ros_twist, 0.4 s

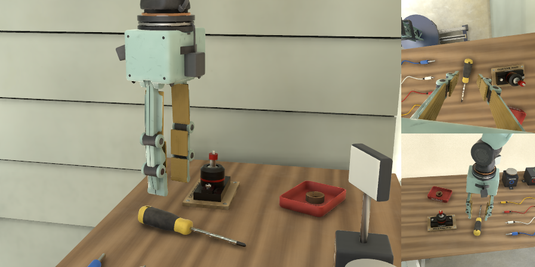R 562 -386 949, 1 0 -100, 97 -26 1, 60. Camera -237 -620 1234, 94 21 -25, 22 -98 0

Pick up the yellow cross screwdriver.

twist: {linear: {x: -0.017, y: 0.006, z: -0.016}, angular: {x: 0.02, y: -0.01, z: -0.02}}
gripper: {position: 0.060}
